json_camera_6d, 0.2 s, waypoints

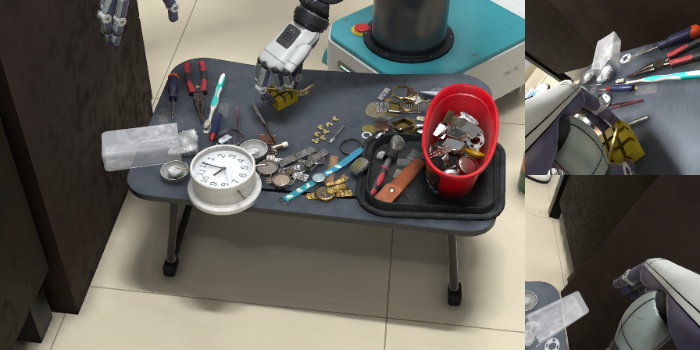R -198 -246 1387, 4 73 68, -81 42 -41, 93, tips 15 -10 122, 21 103 119, 4 105 123, -13 105 119, -28 101 98. L 31 -156 1543, 4 74 68, 81 -42 41, 41, tips 15 -18 122, 24 -75 123, 6 -74 124, -8 -28 65, -16 -31 56. Camera 984, -4 -73 -68
{"right": {"position": [-0.198, -0.246, 1.387], "rotation": [0.582, 0.535, -0.612, -0.812, 0.420, -0.405], "gripper": 0.093, "thumb": [0.015, -0.010, 0.122], "index": [0.021, 0.103, 0.119], "middle": [0.004, 0.105, 0.123], "ring": [-0.013, 0.105, 0.119], "little": [-0.028, 0.101, 0.098]}, "left": {"position": [0.031, -0.156, 1.543], "rotation": [-0.585, -0.534, 0.611, 0.811, -0.417, 0.411], "gripper": 0.041, "thumb": [0.015, -0.018, 0.122], "index": [0.024, -0.075, 0.123], "middle": [0.006, -0.074, 0.124], "ring": [-0.008, -0.028, 0.065], "little": [-0.016, -0.031, 0.056]}}

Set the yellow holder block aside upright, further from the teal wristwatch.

{"right": {"position": [-0.198, -0.246, 1.387], "rotation": [0.583, 0.535, -0.612, -0.812, 0.420, -0.406], "gripper": 0.093, "thumb": [0.015, -0.010, 0.122], "index": [0.021, 0.103, 0.119], "middle": [0.004, 0.105, 0.123], "ring": [-0.013, 0.105, 0.119], "little": [-0.028, 0.101, 0.098]}, "left": {"position": [0.010, -0.179, 1.569], "rotation": [-0.584, -0.534, 0.611, 0.811, -0.417, 0.411], "gripper": 0.026, "thumb": [0.016, -0.034, 0.119], "index": [0.023, -0.069, 0.122], "middle": [0.006, -0.064, 0.121], "ring": [-0.008, -0.028, 0.063], "little": [-0.016, -0.031, 0.057]}}
